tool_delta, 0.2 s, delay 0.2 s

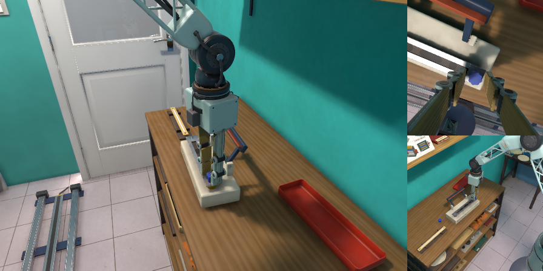R 12 507 638, 0 100 0, 51 0 -86, 42. Camera 613, -1 52 85, 100 2 0

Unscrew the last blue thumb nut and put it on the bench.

R500500500500500500458
